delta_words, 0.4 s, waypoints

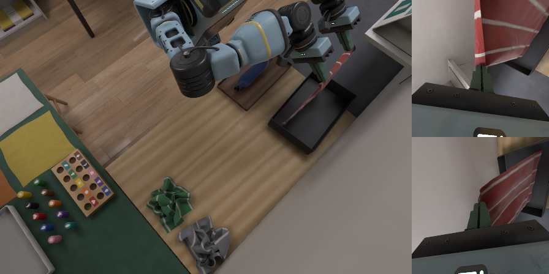R 359 636 418, 62 65 -44, -42 75 51, 2. L 481 667 558, 60 66 -45, -43 75 51, 2. Base. Camera 1004, 0 94 33, 100 0 0

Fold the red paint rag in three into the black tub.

R right 16 down 11 near 15 tipaway 1 tipleft 2 open 2 L right 16 down 10 near 15 tipaway 1 close 2 B500500500
